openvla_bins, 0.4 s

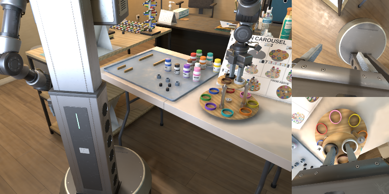R 407 -90 1092, 3 86 51, 43 45 -78, 33. L -480 106 1392, 7 81 58, 95 12 -28, 110. Base. Camera 1373, -3 -86 -51

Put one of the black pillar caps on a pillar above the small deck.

100 103 131 127 120 123 76 128 128 128 128 128 128 255 128 128 128
